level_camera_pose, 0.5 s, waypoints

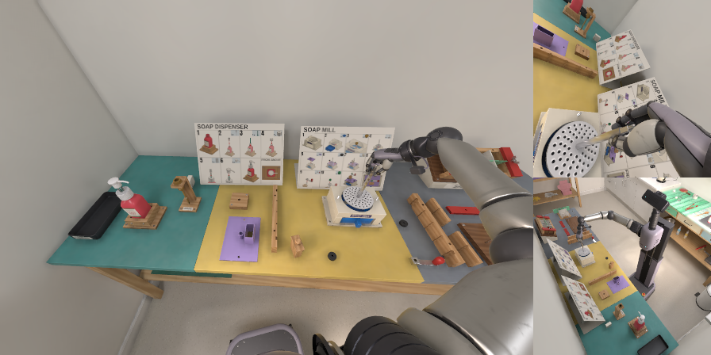R 374 438 448, -1 100 0, -67 0 74, 2, tips 13 32 105, 20 50 106, 6 44 105, -9 36 47. Base. Head -12 46. Camera 682, 0 72 70, 100 0 0
R594609362499600500433500574002t500500500i500500500m500500500r500500500 B500500500 E500500

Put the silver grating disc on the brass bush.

R594610362500600500433500574000t501510497i498491497m500499500
